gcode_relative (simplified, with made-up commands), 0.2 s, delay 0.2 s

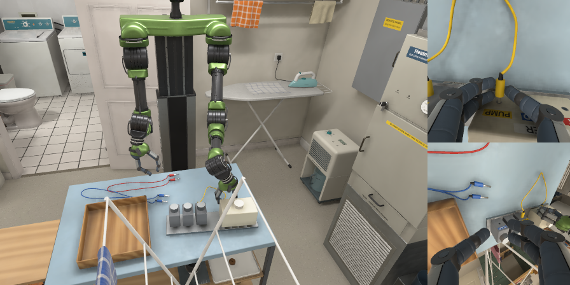R 525 -200 1048, 37 44 -82, -8 89 44, 26, tips 0 -22 146, 12 21 147, -12 21 147. L 671 117 920, -4 -9 -100, 15 98 -9, 13, tips 0 17 145, 12 -13 146, -12 -13 146. Base. Camera 1575 -203 1889, -80 23 -55, 25 97 4

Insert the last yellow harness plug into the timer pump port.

T1 G91 G1 X0.0 Y0.0 Z0.0 A0.0 B0.0 C0.0 S25.7
T2 G91 G1 X0.0 Y0.0 Z0.0 A0.0 B0.0 C0.0 S19.9
T2 M100 (thumb) 0.0 -1.3 -0.1
T2 M100 (index) 0.0 -1.0 0.0
T2 M100 (middle) 0.0 -1.5 0.0
